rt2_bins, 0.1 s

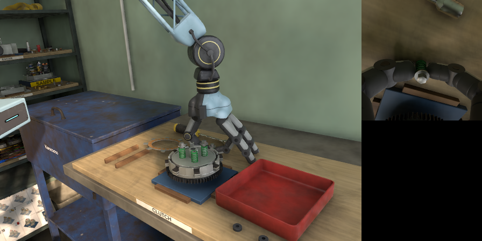R 750 125 27, 3 -2 -100, 95 -32 4, 13, tips 0 -20 158, 30 111 167, 0 16 160, -30 111 168. Camera 723 -590 371, -7 94 -32, 100 5 -7

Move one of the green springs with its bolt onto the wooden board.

0 128 128 128 128 128 128 255 128 128 128 128 128 128 128 128 128 128 128 128
